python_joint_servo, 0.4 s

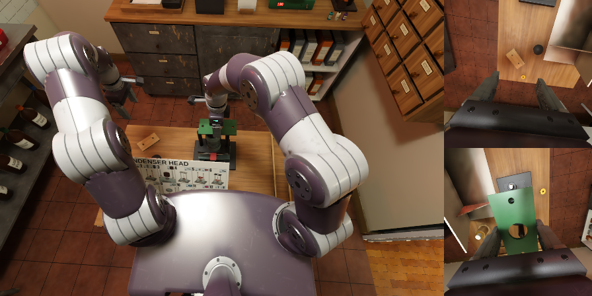R joints -32 27 35 76 0 42 122, 431 45 284, 0 0 -100, 100 1 0, 71. L joints 26 35 22 74 0 49 61, 483 398 311, 0 0 -100, -100 5 0, 77. Torso joints 838. Base. Head 3 63. Camera 7 6 934, 45 2 -89, 5 -100 0
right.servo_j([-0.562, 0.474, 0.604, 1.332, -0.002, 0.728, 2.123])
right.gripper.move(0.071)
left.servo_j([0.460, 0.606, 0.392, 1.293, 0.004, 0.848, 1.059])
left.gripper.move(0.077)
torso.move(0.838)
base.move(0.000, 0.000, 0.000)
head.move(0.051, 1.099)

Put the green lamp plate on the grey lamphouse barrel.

right.servo_j([-0.568, 0.486, 0.601, 1.321, -0.003, 0.731, 2.128])
right.gripper.move(0.061)
head.move(0.050, 1.097)
